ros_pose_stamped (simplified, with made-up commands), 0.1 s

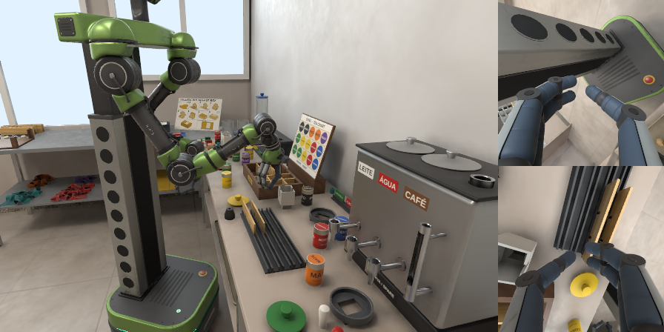R 545 -44 912, -10 -27 -96, -58 -77 27, 13, tips 0 -16 145, 12 14 146, -12 14 146. L 41 164 731, -49 -42 -77, 59 49 -64, 12, tips 0 15 145, 12 -14 146, -12 -14 147. Base. Camera 762 -1048 1358, -26 90 -34, 96 28 0
right_pose: {position: {x: 0.5455, y: -0.0442, z: 0.9117}, orientation: {x: 0.941, y: -0.306, z: -0.005, w: 0.144}}
right_gripper: {position: 0.0127}
right_thumb: {thumb_x: 0.0000, thumb_y: -0.0156, thumb_z: 0.1453}
right_index: {index_x: 0.0115, index_y: 0.0141, index_z: 0.1463}
right_middle: {middle_x: -0.0115, middle_y: 0.0145, middle_z: 0.1463}
left_pose: {position: {x: 0.0414, y: 0.1636, z: 0.7305}, orientation: {x: -0.396, y: -0.852, z: 0.311, w: 0.143}}
left_gripper: {position: 0.0121}
left_thumb: {thumb_x: 0.0000, thumb_y: 0.0150, thumb_z: 0.1451}
left_index: {index_x: 0.0115, index_y: -0.0142, index_z: 0.1465}
left_middle: {middle_x: -0.0115, middle_y: -0.0143, middle_z: 0.1465}
base: {forward: 0.0000, left: 0.0000, turn_left: 0.000}

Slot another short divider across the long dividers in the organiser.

right_pose: {position: {x: 0.5355, y: -0.0790, z: 0.9017}, orientation: {x: 0.905, y: -0.404, z: -0.006, w: 0.136}}
right_gripper: {position: 0.0124}
right_thumb: {thumb_x: 0.0000, thumb_y: -0.0157, thumb_z: 0.1453}
right_index: {index_x: 0.0115, index_y: 0.0134, index_z: 0.1463}
right_middle: {middle_x: -0.0115, middle_y: 0.0142, middle_z: 0.1463}
left_pose: {position: {x: 0.0414, y: 0.1637, z: 0.7305}, orientation: {x: -0.396, y: -0.852, z: 0.311, w: 0.143}}
left_gripper: {position: 0.0122}
left_thumb: {thumb_x: 0.0000, thumb_y: 0.0144, thumb_z: 0.1449}
left_index: {index_x: 0.0115, index_y: -0.0143, index_z: 0.1464}
left_middle: {middle_x: -0.0115, middle_y: -0.0144, middle_z: 0.1465}
base: {forward: 0.0001, left: 0.0000, turn_left: 0.000}
